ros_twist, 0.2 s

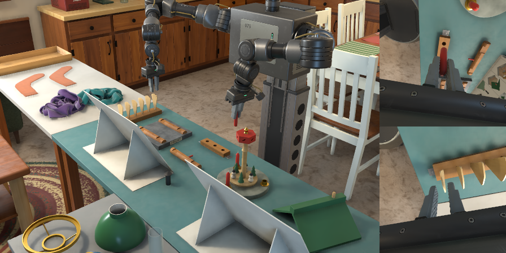R 419 -413 140, 0 0 -100, 100 -3 0, 20. L 441 167 209, -2 -21 -98, 100 -10 0, 13. Base. Camera 1530 1144 912, -58 -67 -46, -75 66 -1

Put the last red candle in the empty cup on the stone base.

right_twist: {linear: {x: 0.000, y: 0.000, z: 0.000}, angular: {x: 0.00, y: 0.00, z: 0.00}}
right_gripper: {position: 0.020}
left_twist: {linear: {x: 0.025, y: 0.244, z: -0.013}, angular: {x: -0.01, y: -0.01, z: 0.64}}
left_gripper: {position: 0.000}
cmd_vel: {linear: {x: 0.000, y: 0.000}, angular: {z: 0.00}}
